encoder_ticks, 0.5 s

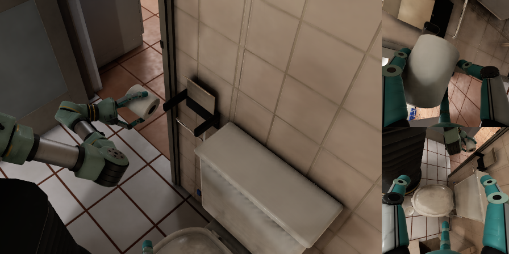R joints 81 41 -58 97 153 -102 70, 462 -92 526, -20 71 -68, 94 34 7, 142, tips 0 -82 147, 71 41 147, -71 41 147. L joints 53 4 120 116 155 137 84, 363 575 266, 89 37 -28, 17 -82 -56, 85, tips 0 36 147, 70 -38 146, -29 -20 146. Torso joints 207. Camera 562 -265 1207, -1 63 -78, 100 2 0
2965,2520,1386,3152,3792,889,2840,142,0,-82,147,71,41,147,-71,41,147,2648,2092,3413,3372,3810,3608,3007,85,0,36,147,70,-38,146,-29,-20,146,207

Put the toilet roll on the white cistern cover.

2964,2520,1386,3152,3792,889,2840,142,0,-82,147,71,41,147,-71,41,147,2509,2138,3129,3455,3757,3805,2957,70,0,36,147,60,-35,149,-21,-21,144,207
